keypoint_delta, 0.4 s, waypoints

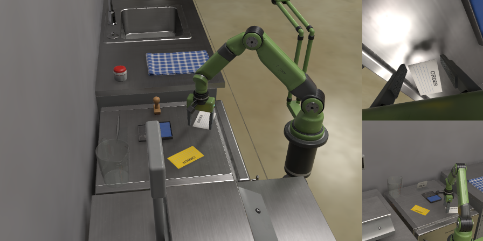R 74 1062 1390, 0 100 0, -95 0 30, 82. Camera 1083, 0 60 80, 100 1 0

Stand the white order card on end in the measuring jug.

R502515496501500501500500500
